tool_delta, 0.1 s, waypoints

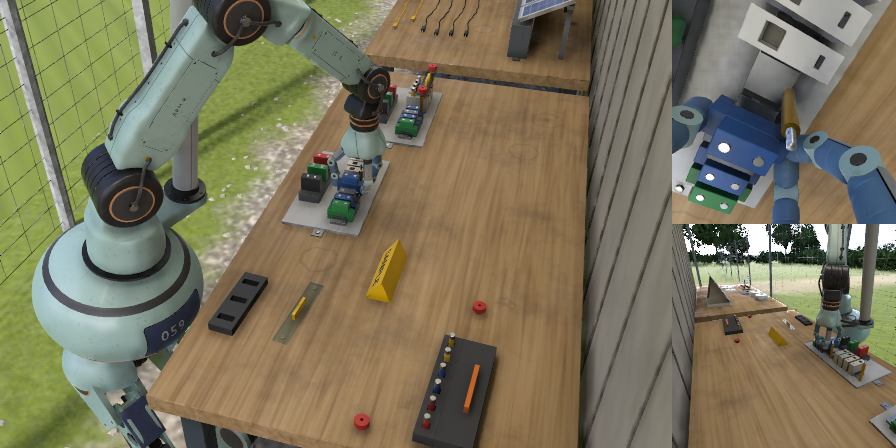R 58 882 1306, 0 100 0, 95 0 -32, 34, tips 0 -60 146, 5 5 145, -6 6 145. Base. Camera 935, 0 60 80, 100 0 0

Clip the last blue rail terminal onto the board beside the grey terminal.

R500500507500500501500t500542492i473477472m528475470 B500500500
